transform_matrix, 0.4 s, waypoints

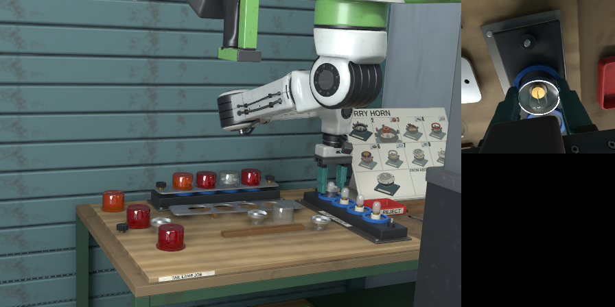R 739 -260 71, 0 0 -100, 0 -100 0, 49. Base. Camera -745 737 511, 89 -41 -20, -41 -91 5
matrix: 1.000 -0.001 0.002 0.739 -0.001 -1.000 0.000 -0.260 0.002 0.000 -1.000 0.071; gripper: 0.049
base: 0.000 0.000 0.000

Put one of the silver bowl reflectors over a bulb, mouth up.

matrix: 1.000 -0.001 0.003 0.739 -0.001 -1.000 -0.001 -0.260 0.003 0.001 -1.000 0.070; gripper: 0.061
